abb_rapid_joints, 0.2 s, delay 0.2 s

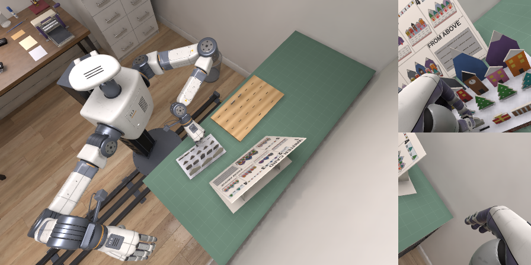R joints 12 96 34 102 98 -97 16, 401 -479 1164, 0 0 -100, 100 0 0, 96, tips 15 -12 123, 21 106 124, 4 106 125, -13 107 122, -28 104 102. L joints 102 26 -109 133 41 -69 96, 424 -21 871, 11 -8 -99, -89 44 -14, 0, tips 15 -41 125, 16 -54 126, 6 -45 64, -10 -42 57, -22 -41 52. Torso joints 586. Base. Camera 629 -346 1877, -19 35 -92, 94 32 -8
T_ROB_R: MoveAbsJ [12.2,96.3,33.9,102.4,97.6,-97.4,16.0], vmax, fine, tool0;
T_ROB_R: g_MoveTo 96.0;
T_ROB_R: Set_thumb [14.9,-11.9,123.1];
T_ROB_R: Set_index [21.1,105.6,124.2];
T_ROB_R: Set_middle [3.9,106.2,125.3];
T_ROB_R: Set_ring [-12.6,106.7,121.6];
T_ROB_R: Set_little [-28.1,104.4,102.2];
T_ROB_L: MoveAbsJ [102.3,25.6,-109.4,132.7,41.2,-68.5,96.1], vmax, fine, tool0;
T_ROB_L: g_MoveTo 0.0;
T_ROB_L: Set_thumb [14.9,-40.6,124.7];
T_ROB_L: Set_index [16.3,-54.0,125.6];
T_ROB_L: Set_middle [6.3,-45.0,63.5];
T_ROB_L: Set_ring [-9.7,-42.3,56.9];
T_ROB_L: Set_little [-21.6,-40.9,51.6];
Set_torso [586.4];
Set_base [0.0,0.0,0.0];

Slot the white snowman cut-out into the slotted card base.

T_ROB_L: MoveAbsJ [101.0,24.9,-110.0,131.4,41.8,-68.0,95.4], vmax, fine, tool0;
T_ROB_L: Set_thumb [15.2,-48.5,121.5];
T_ROB_L: Set_index [17.6,-45.5,122.7];
T_ROB_L: Set_middle [6.2,-45.1,63.5];
T_ROB_L: Set_ring [-9.8,-42.5,56.6];
T_ROB_L: Set_little [-21.3,-40.9,51.6];
Set_base [-0.1,-0.1,0.0];
